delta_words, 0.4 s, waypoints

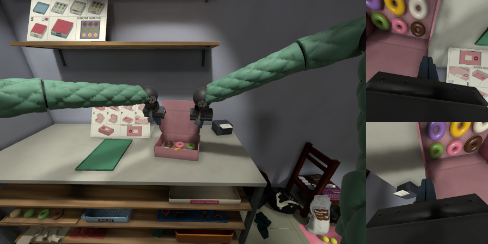R 96 338 680, 4 89 45, -100 0 8, 1. L -141 339 717, 10 89 44, -98 0 21, 1. Base. Camera 509, 0 42 91, 100 0 0

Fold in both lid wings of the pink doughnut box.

R left 10 down 19 near 21 tipaway 13 cw 5 tipright 1 close 1 L right 1 down 19 near 23 tipaway 13 ccw 5 tipright 3 close 1 B500500500
